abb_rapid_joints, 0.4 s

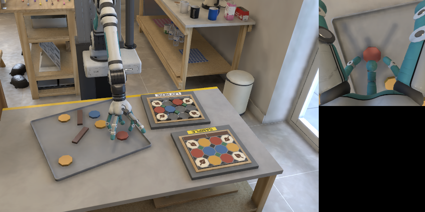R joints -1 26 108 4 26 135, 655 15 46, 33 3 -94, -69 -67 -27, 104, tips 0 -119 127, 111 -36 130, 24 33 147, 12 -17 93, -38 -12 147. Torso joints 511. Base. Camera 1738 -170 969, -78 25 -58, 27 96 6
MoveAbsJ [-0.7,26.4,107.7,3.9,26.4,135.2], vmax, fine, tool0;
g_MoveTo 103.9;
Set_thumb [0.0,-118.7,127.1];
Set_index [111.3,-35.8,129.5];
Set_middle [23.6,33.1,147.0];
Set_ring [11.9,-16.7,93.3];
Set_little [-38.1,-12.2,147.1];
Set_torso [510.9];
Set_base [0.0,0.0,0.0];

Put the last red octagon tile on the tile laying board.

MoveAbsJ [-0.8,28.0,107.7,4.1,24.3,135.6], vmax, fine, tool0;
g_MoveTo 103.4;
Set_thumb [0.0,-118.4,127.3];
Set_index [111.6,-35.9,129.2];
Set_middle [23.4,33.3,147.1];
Set_ring [11.8,-16.7,93.3];
Set_little [-38.1,-12.6,147.0];
Set_base [0.0,0.1,0.0];
